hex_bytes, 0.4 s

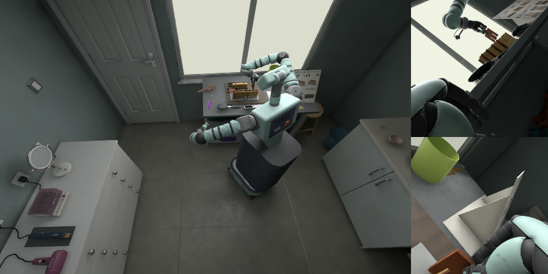R 413 1044 1324, 8 100 1, 99 -8 13, 0, tips 13 30 105, 14 43 105, 5 38 53. L -31 1290 1003, 32 71 62, -44 69 -57, 18, tips 13 -24 105, 18 -55 105, 3 -55 106. Base. Camera 1996, -3 82 57, 100 4 0

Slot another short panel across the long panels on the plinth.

79C80C8587F17E3922FFF800800800800800800800800800800800800800800800C5D800800800800800800800800800800800800
